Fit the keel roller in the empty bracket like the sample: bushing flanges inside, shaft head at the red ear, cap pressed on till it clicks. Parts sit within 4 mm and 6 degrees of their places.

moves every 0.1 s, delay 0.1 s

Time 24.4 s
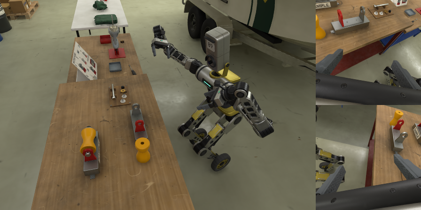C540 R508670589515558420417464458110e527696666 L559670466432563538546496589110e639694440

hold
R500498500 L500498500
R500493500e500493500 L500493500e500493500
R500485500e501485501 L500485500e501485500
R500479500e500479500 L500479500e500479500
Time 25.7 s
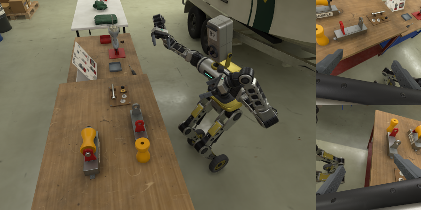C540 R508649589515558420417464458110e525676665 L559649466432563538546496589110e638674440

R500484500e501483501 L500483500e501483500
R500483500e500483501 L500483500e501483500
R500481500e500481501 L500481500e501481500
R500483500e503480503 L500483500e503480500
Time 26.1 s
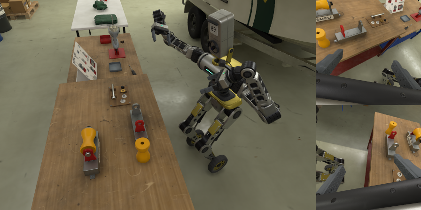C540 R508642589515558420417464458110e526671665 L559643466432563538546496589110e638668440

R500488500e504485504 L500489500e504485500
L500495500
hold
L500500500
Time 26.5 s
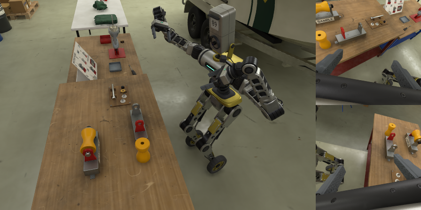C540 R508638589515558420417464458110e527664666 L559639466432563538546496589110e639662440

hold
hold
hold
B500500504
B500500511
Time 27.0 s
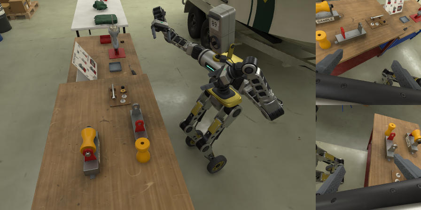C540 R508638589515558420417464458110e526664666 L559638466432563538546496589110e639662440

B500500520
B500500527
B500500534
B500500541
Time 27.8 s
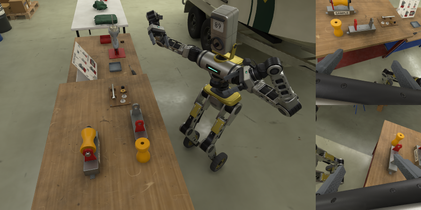C540 R506638566532558425427464441110e509664648 L582638456425563522526496597110e663662447

B500500569
B500500573
B500500577
B500500580
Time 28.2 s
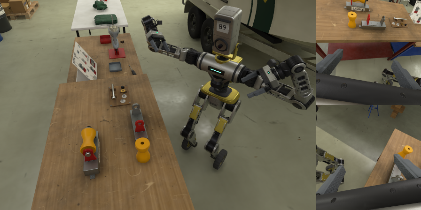C540 R509638543547558433441464427110e495664624 L607638452422563506504496600110e687662460

L501500500 B500500581
B500500583
B500500584
B500500584
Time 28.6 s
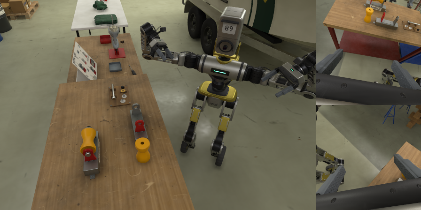C540 R519638518562558447461464415110e485664594 L636638454423563487480496598110e711662481

B500500583
B500500582
B500500580
B500500577
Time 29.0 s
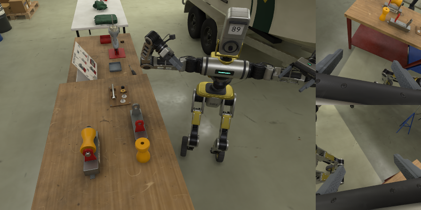C540 R534638496573558464484464408110e483664561 L663638463429563468456496590110e730662509

B500500573
R500500500 B500500569
L499500500 B500500565
B500500560
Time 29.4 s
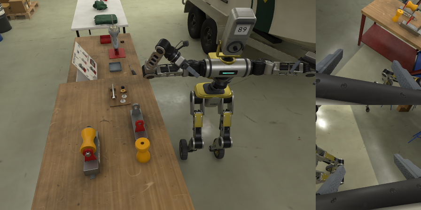C540 R552638480579558481504464407110e487664532 L685638477438563453438496578110e740662536

B500500554
B500500548
B500500542
B500500535
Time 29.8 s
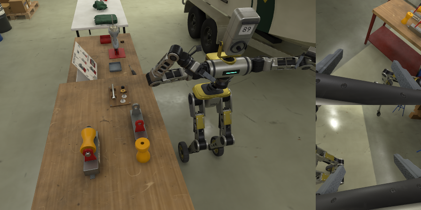C540 R567638472581558494519464409110e495664511 L698638489446563444426496567110e744662558

B500500527
R499500500 L499500499 B500500520
B500500512
R499500500
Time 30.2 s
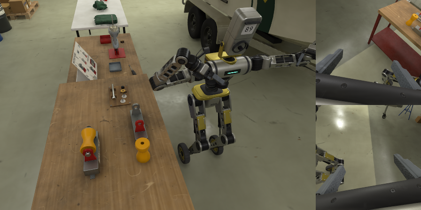C540 R574638469581558500526464410110e501664501 L704638496450563440421496561110e744662569

B501500497
B503500489
R500500500 B505500482
L500500499 B507500474
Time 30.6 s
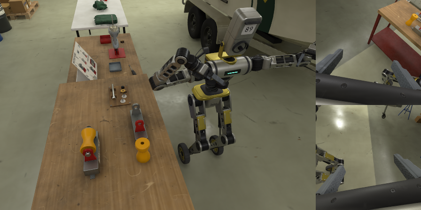C540 R572638469581558498524464410110e500664501 L703638493449563441422496563110e744662568

R499500500 B509500467
R499500500 L499500499 B511499460
B513499453
B514499447
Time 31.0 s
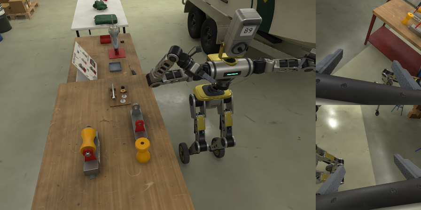C540 R563638470581558490514464408110e495664509 L695638480443563447429496571110e745662551

B515500441
L500500500 B517499436
B519499431
R499500500 L499500499 B520499427
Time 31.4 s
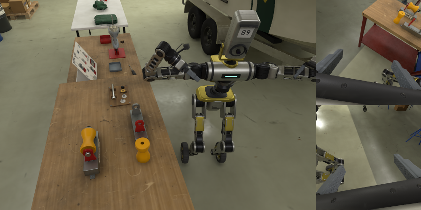C540 R547638474578558475497464407110e488664524 L679638460434563458443496582110e741662522

B520499423
B521498420
B522498418
B522498417
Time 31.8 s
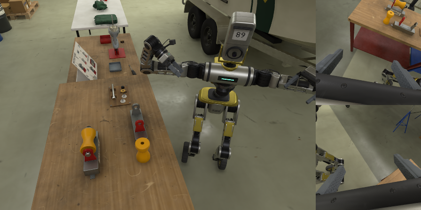C540 R528638483570558458475464410110e483664545 L653638438426563475464496593110e729662485

B522498417
R500500501 B522498417
B522498417
B522499418
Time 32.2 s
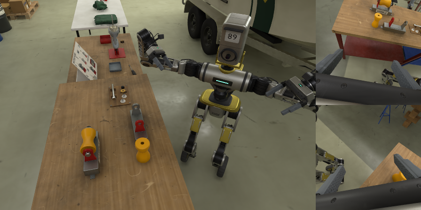C540 R511638498557558441453464419110e483664569 L621638423422563494489496599110e706662450

B521499420
B520499423
B520498426
B519498431
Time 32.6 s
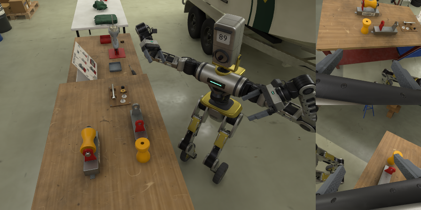C540 R500638515541558430436464433110e489665592 L588638416423563512513496599110e676662422

B517499435
B515500441
B514500446
R500500499 B513499452
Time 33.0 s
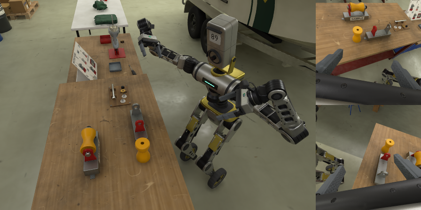C540 R493638531527558423424464446110e498665608 L562638417427563527531496595110e648662405

B511499459
L501500500 B509500466
B507500473
B505500481
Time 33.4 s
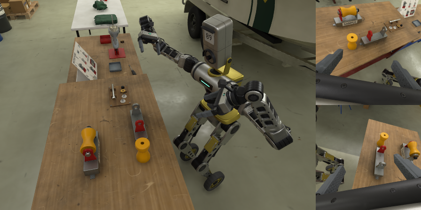C540 R490638541518558420418464455110e505664618 L545638419431563535542496591110e628662397

B503500489
R500500499 L501500500
hold
hold
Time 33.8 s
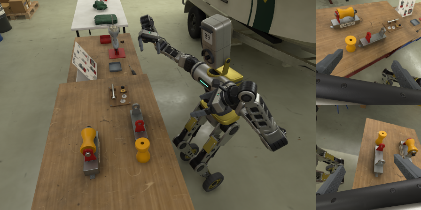C540 R490638543516558420417464458110e507664620 L541639420432563537545496589110e622662395

hold
R497501500500501500460 L499501501499500500460
R483506500502503499460 L495503507496503503460
R467512500504507497460 L490506513492506506460
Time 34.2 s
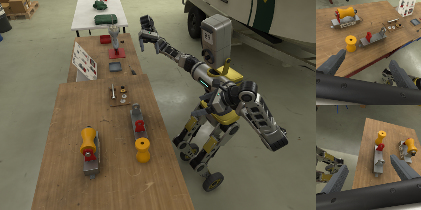C540 R489638543515558420416464459080e507664620 L541639421431563537545497589083e622662395

R455517500506510495470 L485509518488508508482
R449520501506511495500 L484511521486509509500
R447522501507511496500 L484511522486509510500
R447525502507512496500 L484510521487509510500
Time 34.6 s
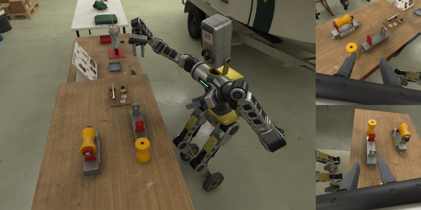C540 R469646543508564423409473468040e503665616 L535643429428561534555519581052e621663395

R451531505507514495500 L484510521486509510500
R457537508508514495500 L483511522486509510500
R465544511508514495500 L483511523486509510500
R474549512508514495500 L484511522486509509500
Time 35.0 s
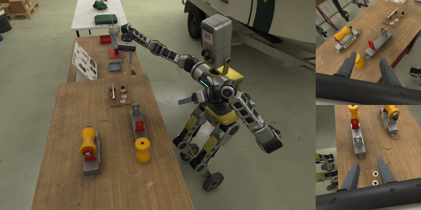C540 R449660546499572431403483484040e499666611 L528648438424556532560544567052e618664394

R483552515508513495500 L484510522486509509500
R489554516507512496500 L484510522487509510500
R493554517507512496500 L484511522487509510500e487501500
R496554517507512495500 L484511522486509509500e484500500
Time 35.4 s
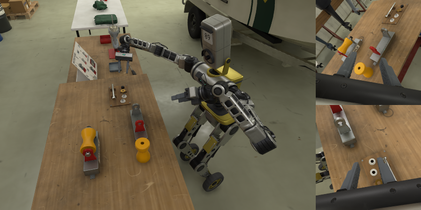C540 R442683552493579440400492501040e502670616 L521652448420551531560564548052e611666394

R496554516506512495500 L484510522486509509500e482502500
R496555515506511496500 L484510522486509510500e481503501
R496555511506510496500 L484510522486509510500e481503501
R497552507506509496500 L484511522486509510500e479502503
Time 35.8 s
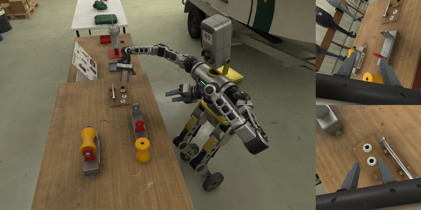C540 R441707559489585449402498518040e508674621 L514657458417546532554581524052e604666394

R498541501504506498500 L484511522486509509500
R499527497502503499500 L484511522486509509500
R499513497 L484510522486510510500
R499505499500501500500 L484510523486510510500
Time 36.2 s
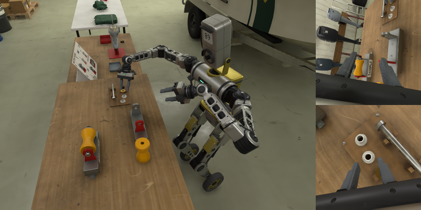C540 R440723559488588454403500525040e508676621 L507661468416541534543590499052e594667396

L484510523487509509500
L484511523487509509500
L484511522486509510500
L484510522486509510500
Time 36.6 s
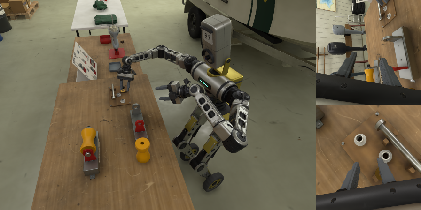C540 R440723559488588454403500526040e508676621 L500666478415536539528593475052e584670399

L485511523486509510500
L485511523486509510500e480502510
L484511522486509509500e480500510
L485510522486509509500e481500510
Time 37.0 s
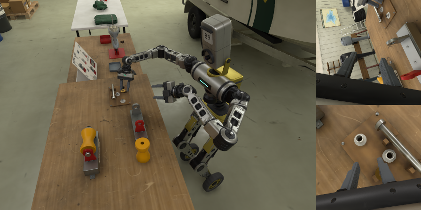C540 R440723559488588454403500526040e508676621 L493671487415532543509588453052e575672403

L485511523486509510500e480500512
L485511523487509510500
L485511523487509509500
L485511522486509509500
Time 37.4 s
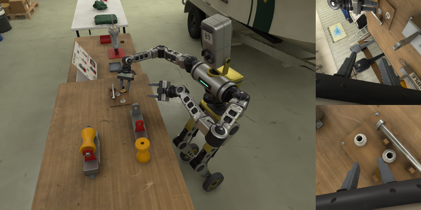C540 R440723559488588454403500526040e508676621 L486675498417529548490576436052e567672408

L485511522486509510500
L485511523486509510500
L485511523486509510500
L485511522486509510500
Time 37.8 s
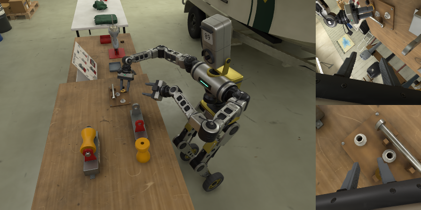C540 R440723559488588454403500526040e508676621 L480680508420528553470558424052e559671414

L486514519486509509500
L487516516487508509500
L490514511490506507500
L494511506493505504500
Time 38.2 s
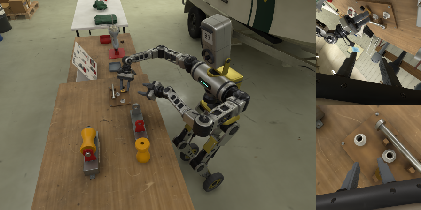C540 R440723559488588454403500526040e508676621 L474687516423528557453536419052e553670421

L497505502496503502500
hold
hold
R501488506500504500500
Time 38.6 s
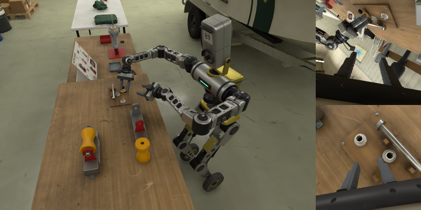C540 R440723559488588454403500526040e508676621 L473689517424529559449531420052e552669423

R501478511500508500500
R498480509500512500500
R495489504500516500500
R493495501500517500500
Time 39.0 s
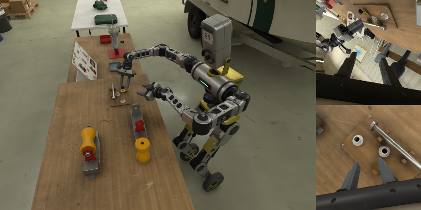C540 R439716562481588457408500539040e511674623 L473688517424529559449531420052e552669423

R492496500499517500500
R492496500499517500500
R493497500500517501500
R493497500500517501500
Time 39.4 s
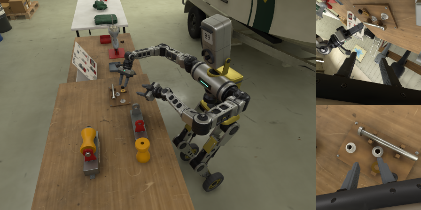C540 R436714562469588463423500564040e511674624 L473689517424529559450531420052e552669423

R493497501500518500500
R493497500500518500500
R492499500500517500500
R491510499499515500500
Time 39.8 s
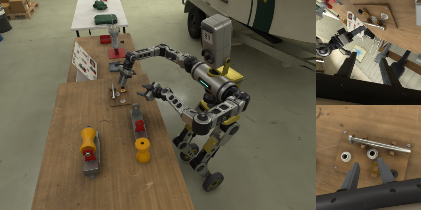C540 R433713563462588472440500580040e510674623 L473689517424529559450531420052e552669423

R491521498499513500500e494501496
R493524498500509500500
R495518498500504501500
R498512500
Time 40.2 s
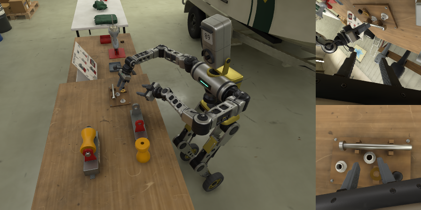C540 R429721562457588478454500589040e508675621 L473689517424529559450531420052e552669423

hold
hold
hold
R496509498
R491518496
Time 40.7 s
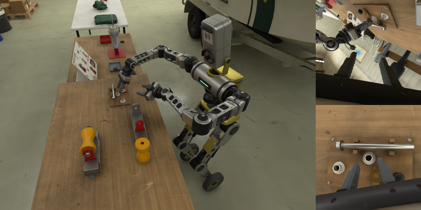C540 R429723562457587478454500589040e508675621 L473689517424529559450531420052e552669423

R490521495
R492517496
R495509497
hold
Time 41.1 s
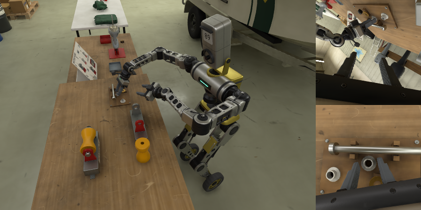C540 R425731560457587478454500589040e505678618 L473689517424529559450531420052e552669423

R500500500
R500500500500501500460
hold
R500500500
